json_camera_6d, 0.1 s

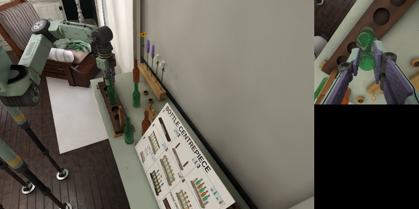R -257 -129 947, -7 71 70, 43 -62 66, 21. Base. Camera 781, 6 -71 -70
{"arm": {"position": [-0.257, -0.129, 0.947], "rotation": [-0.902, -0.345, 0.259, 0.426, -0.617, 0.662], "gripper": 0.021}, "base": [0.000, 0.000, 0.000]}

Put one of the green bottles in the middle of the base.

{"arm": {"position": [-0.257, -0.125, 0.952], "rotation": [-0.902, -0.344, 0.260, 0.425, -0.617, 0.662], "gripper": 0.011}, "base": [0.000, 0.000, 0.000]}
